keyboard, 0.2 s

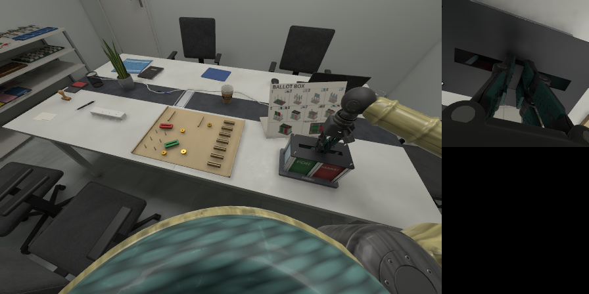R 440 535 435, 0 100 0, -96 0 27, 14. Base. Head -15 51. Camera 708, 0 78 63, 100 0 0

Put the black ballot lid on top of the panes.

> z20
